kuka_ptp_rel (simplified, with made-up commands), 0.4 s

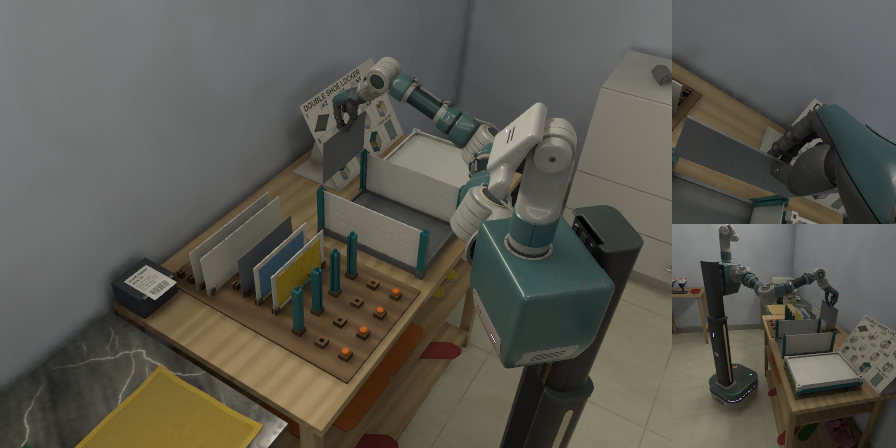R joints 112 119 -85 81 68 -72 8, 216 -770 1092, 3 -5 -100, 64 -77 6, 0, tips 16 38 124, 27 48 125, 8 51 125, -10 40 63, -21 38 54. Torso joints 723. Base. Camera 523 722 2010, -14 -75 -64, -98 19 0

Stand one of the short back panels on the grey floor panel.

PTP_REL {A1 -0.23, A2 0.75, A3 -2.09, A4 0.97, A5 -1.33, A6 2.00, A7 2.19}
